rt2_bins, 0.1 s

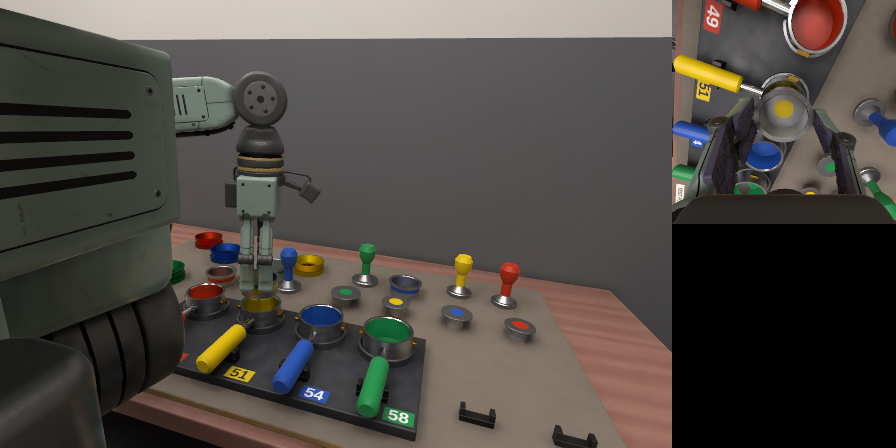R 534 27 113, 0 1 -100, 93 36 0, 61. Base. Camera 78 -225 336, 92 27 -27, 30 -95 6

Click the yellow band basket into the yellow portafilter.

0 128 128 127 128 128 128 136 128 128 128
